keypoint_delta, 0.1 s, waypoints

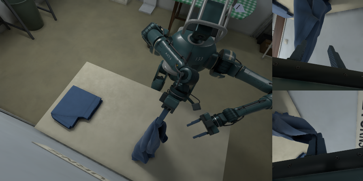R 122 587 176, -41 70 -58, -39 -71 -58, 2. L 342 811 188, -85 44 -29, 33 2 -94, 58. Base. Camera 1915, 4 88 47, 100 -4 0

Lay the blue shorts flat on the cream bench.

R500499500499497497503503503 L506522499490476496490477496 B499500500
